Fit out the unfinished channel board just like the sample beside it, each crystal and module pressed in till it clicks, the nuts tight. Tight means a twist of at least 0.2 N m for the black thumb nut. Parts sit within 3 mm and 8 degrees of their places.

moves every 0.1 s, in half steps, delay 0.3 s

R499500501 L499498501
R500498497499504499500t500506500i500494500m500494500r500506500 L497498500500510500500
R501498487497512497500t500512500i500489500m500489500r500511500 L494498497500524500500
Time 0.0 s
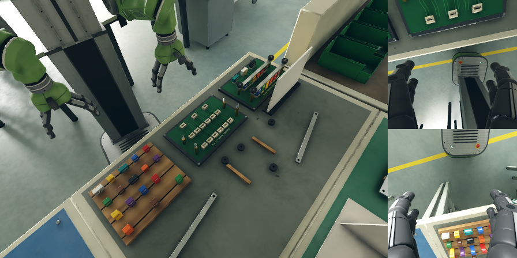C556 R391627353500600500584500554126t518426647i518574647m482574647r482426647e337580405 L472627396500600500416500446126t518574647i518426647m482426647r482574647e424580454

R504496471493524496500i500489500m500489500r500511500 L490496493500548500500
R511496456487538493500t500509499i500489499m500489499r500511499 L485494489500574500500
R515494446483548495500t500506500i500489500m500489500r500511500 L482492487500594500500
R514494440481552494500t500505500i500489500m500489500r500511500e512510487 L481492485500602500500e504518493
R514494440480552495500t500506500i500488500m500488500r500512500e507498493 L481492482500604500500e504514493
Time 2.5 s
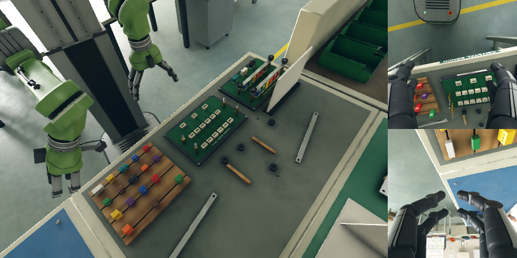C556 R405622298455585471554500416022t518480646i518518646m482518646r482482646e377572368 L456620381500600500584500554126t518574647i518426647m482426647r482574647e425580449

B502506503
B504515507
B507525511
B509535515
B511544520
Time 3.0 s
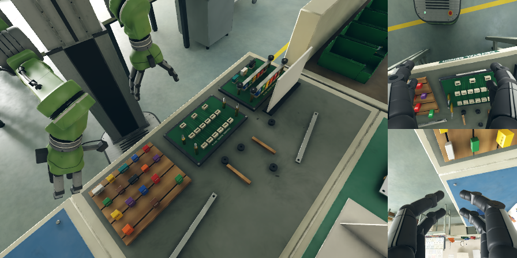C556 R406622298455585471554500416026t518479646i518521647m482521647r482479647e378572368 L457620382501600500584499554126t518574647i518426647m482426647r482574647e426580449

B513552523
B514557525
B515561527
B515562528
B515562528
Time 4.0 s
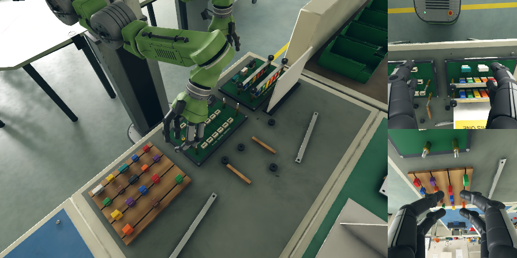C556 R483622327460585464567500426026t518479646i518521647m482521647r482479647e439572391 L519621419500600500574500567126t518574647i518426647m482426647r482574647e474580478

B507527512
B505517507
hold
hold
hold
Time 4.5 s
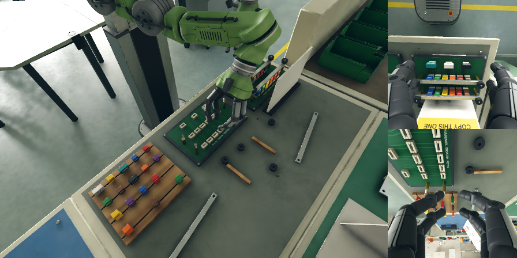C556 R509622342463584462572500430026t518479646i518521647m482521647r482479647e464572403 L539621435500600500570500572126t518574647i518426647m482426647r482574647e493580493

hold
hold
hold
hold
hold
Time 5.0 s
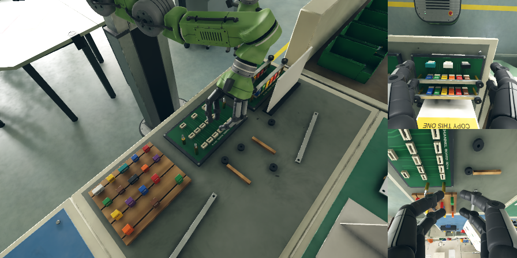C556 R509622341463585462572500430026t518479646i518521647m482521647r482479647e465572404 L539620435500600500569500572126t518574647i518426647m482426647r482574647e494580494

hold
hold
E497499
E480495
E455489
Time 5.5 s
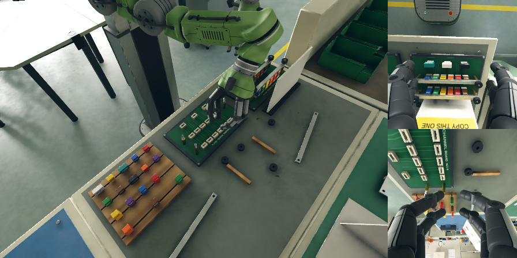C556 R510622342463585462572500431026t518479646i518521647m482521647r482479647e466572404 L540620435500600500569500572126t518574647i518426647m482426647r482574647e494580494

E434483
E432483
E451488
hold
hold
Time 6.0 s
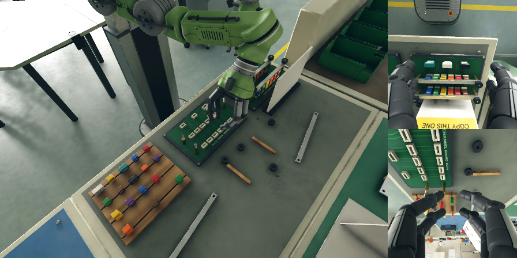C556 R510622342463585462572500431026t518479646i518521647m482521647r482479647e466572404 L540620435500600500569500572126t518574647i518426647m482426647r482574647e494580494

hold
hold
hold
hold
R484502488 Lt500497500i500503500m500503500r500497500
R468508470 Lt500492500i500509500m500509500r500491500
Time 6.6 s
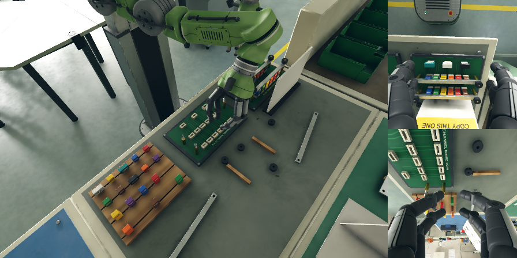C556 R510622342463585462572500431026t518479646i518521647m482521647r482479647e466572404 L540620435500600500569500572126t518574647i518426647m482426647r482574647e494580494

R442516444 Lt500488500i500512500m500512500r500488500
R420524424 Lt500489500i500511500m500511500r500489500
R407528412 Lt500492500i500511500m500511500r500489500
R403528406 Lt500494500i500511500m500511500r500489500
R402528405e462514465 Lt500495500i500511500m500511500r500489500
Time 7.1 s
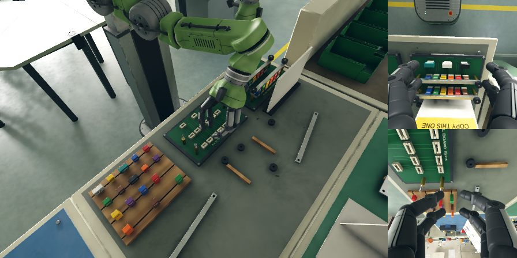C556 R501625333463585462572500430026t518479646i518521647m482521647r482479647e462574402 L540620435500600500569500572112t518564647i518436647m482436647r482564647e494580494

R403526406e464506462 Lt500495500i500511500m500511500r500489500
R403526406 Lt500493500i500511500m500511500r500489500
R405526408 Lt500492500i500511500m500511500r500489500
R414524415 Lt500491500i500512500m500512500r500488500
R427520428 Lt500491500i500512500m500512500r500488500
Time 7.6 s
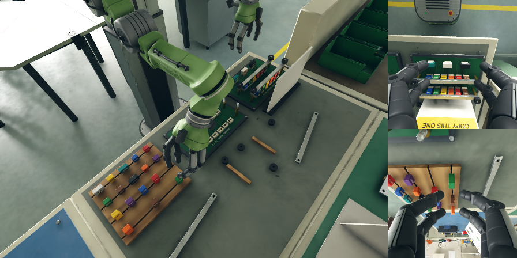C556 R477633309463585462572500430026t518479646i518521647m482521647r482479647e452579393 L540620435500600500569500572087t518554647i518452647m482452647r482548647e494580494

R447514451 Lt500491500i500512500m500512500r500488500
R468506473 Lt500492500i500512500m500512500r500488500
R486500489 Lt500490500i500505500m500505500r500495500
Lt500488500i500506500m500506500r500494500
Lt500488500
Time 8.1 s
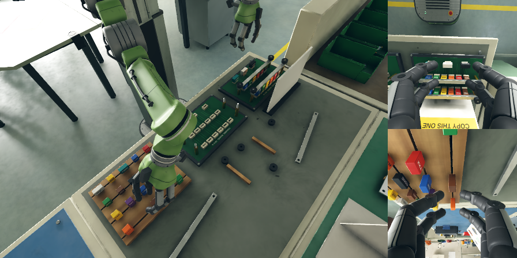C556 R458639290463585463572501430026t518479646i518521647m482521647r482479647e446579382 L539620435500600500569500572056t518541647i518469647m482469647r482531647e494580494

Lt500496499i500508498m500508498r500492498
Lt500486495i500524491m500524491r500476491
Lt500497499i500503499m500503499r500497499
R500496503 Lt500487496i500513495m500513495r500487495
L499498504t500504502i500487504m500487504r500513504
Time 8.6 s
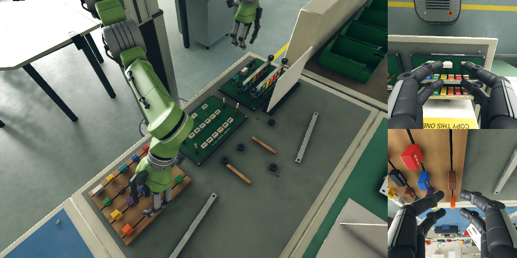C556 R457639289463585462572500430026t518479646i518521647m482521647r482479647e445579381 L540620435500600500569500572033t518527647i518478646m482478646r482522646e494580494

R499496504 Lt500503502
hold
hold
Li500498501m500498501r500502501
R500506503500502500500t500505500i500495500m500495500r500505500
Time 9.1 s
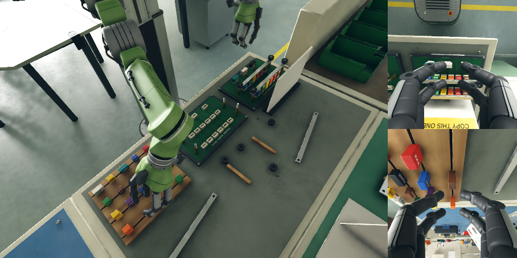C556 R457639289463585462572500431026t518479646i518521647m482521647r482479647e445579382 L539620435500600500569500572027t518523646i518480645m482480645r482520645e494580494

R502522504
R502530504t500505500i500495500m500495500r500505500
R500530503t500505500i500495500m500495500r500505500
R502518501t500509497i500487495m500487495r500513495
R500508503t500501500i500498500m500498500r500502500
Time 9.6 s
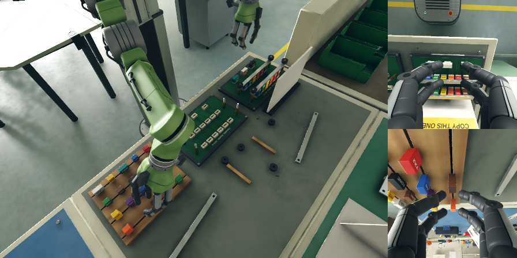C556 R457642289463585462571500430018t518483646i518517647m482517647r482483647e445579381 L539620435500600500569500572032t518524647i518476647m482476647r482524647e494580494

Rt500506497i500490496m500491496r500509496
Rt500512495i500484493m500488495r500512495
R498492503t500514494i500480491m500483492r500517492
R499478502t500514494
R505456509t500512495m500488495r500511495
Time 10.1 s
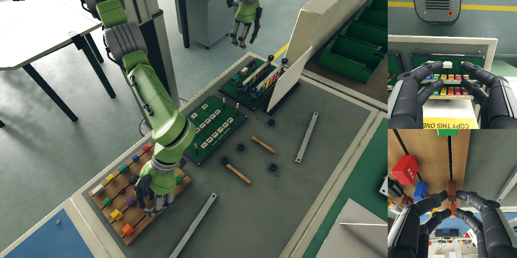C556 R457645289463585462571500430011t518486646i518513646m482510645r482490645e446580381 L539620435500600500569500572032t518524647i518476647m482476647r482524647e494580494

R519432525t500511496i500483493m500491496r500509496
R537428547t500509496i500485494m500492497r500508497
R555442569t500509496i500487495m500494497r500506497
R569464587t500507497i500490496m500496498r500504498
R578478595t500505498i500492497m500498499r500502499
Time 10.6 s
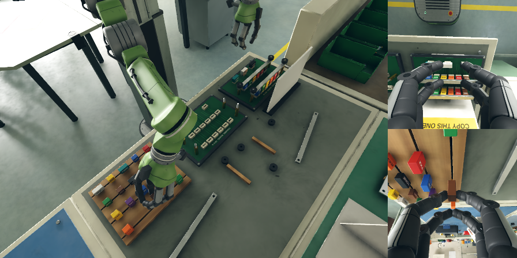C556 R459637291463585462572500430009t518488646i518512646m482505644r482494643e445580383 L539620435500600500569500572032t518524647i518476647m482476647r482524647e494580494

R582486597i500493498m500499500r500501500
R582488597m500499500
R580490599
R579490597
R580490599t500504499i500493498m500500499r500501500
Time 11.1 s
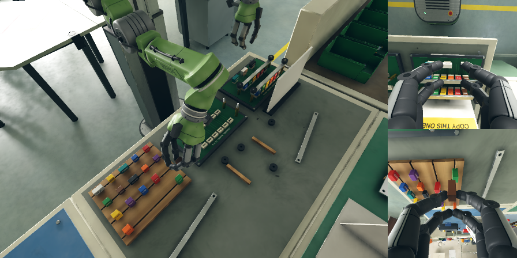C556 R479628315463585461572499430010t518487646i518513646m482507644r482493644e450581395 L540620435500600500569500572032t518524647i518476647m482476647r482524647e494580494

R580488599t500503499i500494498m500501500r500499500
R580490599i500495498
R580492596t500503499i500496498m500502501r500498500
R575502592t500502499r500498501
R570518586t500503499m500501500r500499500
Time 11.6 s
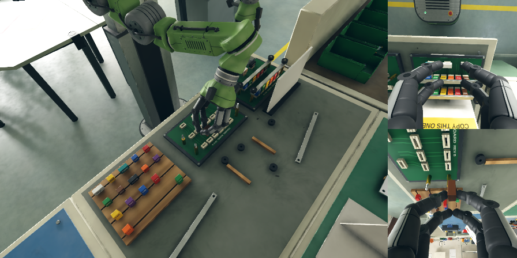C556 R498625337463584462572500430010t518487646i518513647m482507644r482493645e457579405 L540620435500600500569500572032t518524647i518476647m482476647r482524647e494580494

R554536568t500505498i500493497m500498499r500502499
R532550543t500506498i500492497m500495498r500505498
R514548521t500508497i500490496m500494498r500506498
R504536508i500489496m500494498r500506498
R499520502m500496498r500504498
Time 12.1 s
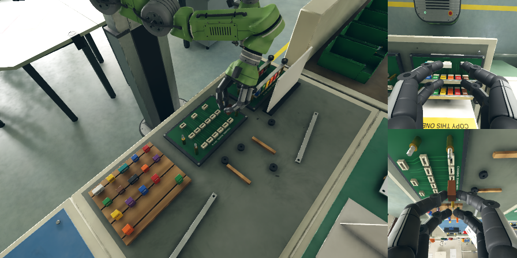C556 R517630360462584462571500430010t518487646i518513646m482508644r482492644e468577411 L540620435500600500569500572032t518524647i518476647m482476647r482524647e494580494

Rt500506498i500491497m500498499r500502499e497482500
Rt500504498i500493498m500499500r500501500e497478500
Rt500504499i500495499m500501501r500499501
Rt500503499m500501501r500498501
Ri500496499m500502501
